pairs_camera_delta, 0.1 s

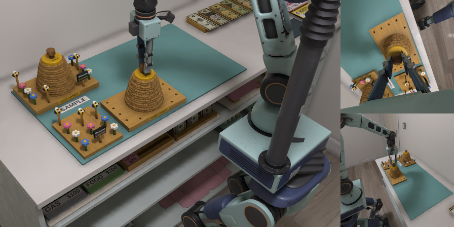R -86 -165 1426, -5 74 67, 53 59 -61, 28. Base. Camera 1021, 5 -74 -67

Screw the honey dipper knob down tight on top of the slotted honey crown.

position x=+1 y=-1 z=-2 rotation rx=-0.2 ry=+2.2 rz=+2.0 grip=-10 | base forward=+0 left=+0 turn_left=+0.0
